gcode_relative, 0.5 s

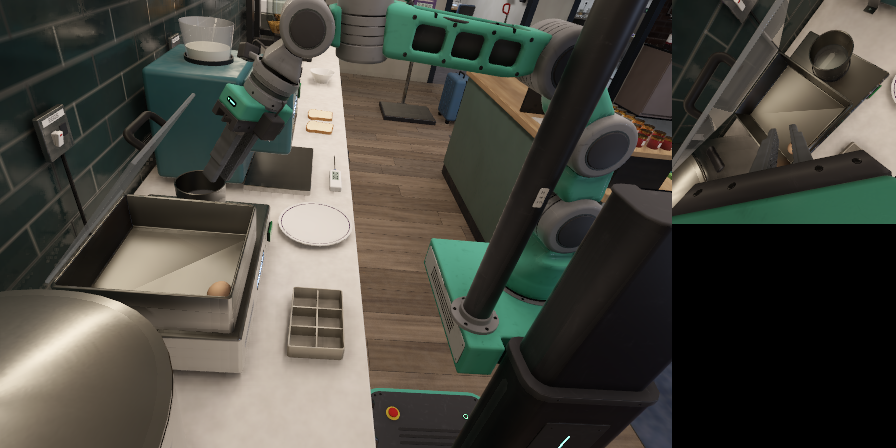R 11 632 1218, -4 48 -88, 79 -52 -32, 21. Camera -563 489 1539, 81 -8 -57, -2 -99 12

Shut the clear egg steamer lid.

G91 G1 X1.2 Y8.6 Z61.6 A1.2 B10.7 C-16.6 S20.8
